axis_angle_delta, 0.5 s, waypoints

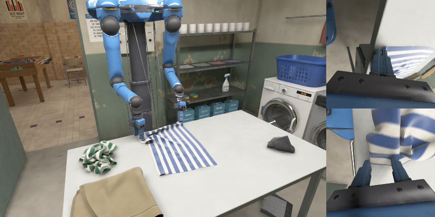R 381 -172 863, 0 0 -100, 95 31 0, 48. L 321 155 874, 50 -17 -85, 86 11 49, 2. Base. Camera 1393 -415 1476, -85 35 -39, 39 92 -3

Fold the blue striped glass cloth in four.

right position: 0.0 0.0 -1.0; rotation: 0.12 -0.21 0.97 0.2; gripper: 4.4
left position: 0.0 0.0 0.0; gripper: 0.0
base: 0.0 0.0 0.0
